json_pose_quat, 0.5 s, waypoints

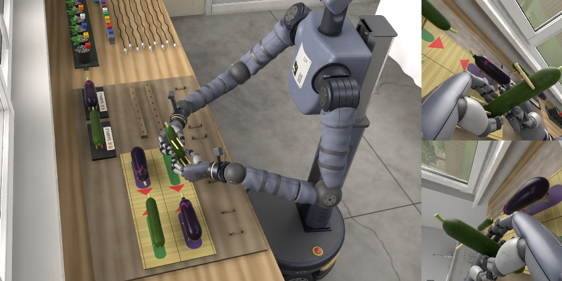R 558 128 895, -31 93 19, 88 36 -31, 29, tips 15 24 124, 24 68 126, 6 68 125, -10 41 57, -21 40 52. L 541 145 864, 35 -92 -16, -87 -39 30, 33, tips 14 -22 124, 24 -69 126, 6 -70 126, -10 -43 56, -22 -42 51. Base. Camera 653 1295 2042, -13 -71 -69, -99 12 6
{"right": {"position": [0.558, 0.128, 0.895], "rotation": [0.689, -0.448, -0.451, -0.347], "gripper": 0.029, "thumb": [0.015, 0.024, 0.124], "index": [0.024, 0.068, 0.126], "middle": [0.006, 0.068, 0.125], "ring": [-0.010, 0.041, 0.057], "little": [-0.021, 0.040, 0.052]}, "left": {"position": [0.541, 0.145, 0.864], "rotation": [0.443, 0.687, -0.332, 0.470], "gripper": 0.033, "thumb": [0.014, -0.022, 0.124], "index": [0.024, -0.069, 0.126], "middle": [0.006, -0.070, 0.126], "ring": [-0.010, -0.043, 0.056], "little": [-0.022, -0.042, 0.051]}, "base": [0.000, 0.000, 0.000]}

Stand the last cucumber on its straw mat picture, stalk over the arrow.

{"right": {"position": [0.558, 0.128, 0.896], "rotation": [0.688, -0.450, -0.452, -0.346], "gripper": 0.014, "thumb": [0.017, 0.042, 0.120], "index": [0.023, 0.058, 0.123], "middle": [0.006, 0.060, 0.122], "ring": [-0.010, 0.042, 0.056], "little": [-0.021, 0.041, 0.051]}, "left": {"position": [0.526, 0.185, 0.871], "rotation": [0.443, 0.688, -0.332, 0.469], "gripper": 0.066, "thumb": [0.015, -0.006, 0.124], "index": [0.024, -0.087, 0.126], "middle": [0.006, -0.087, 0.126], "ring": [-0.010, -0.040, 0.064], "little": [-0.021, -0.040, 0.057]}}
